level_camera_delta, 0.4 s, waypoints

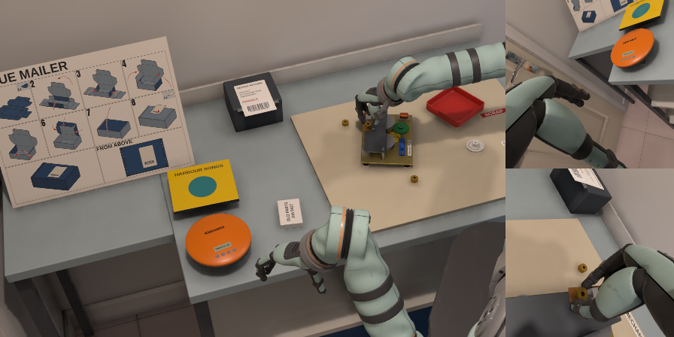R 167 1153 1252, 0 100 0, -60 0 80, 9, tips 13 24 105, 13 54 106, 6 37 61. L -16 1028 740, 0 100 0, 92 0 -40, 81, tips 13 10 103, 18 -89 104, 3 -89 105. Base. Camera 1222, -6 71 70, 100 8 0

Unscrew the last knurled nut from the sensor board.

R500501500500497500491t500509498i501489497m500500500 L500500500500500500500 B500500500
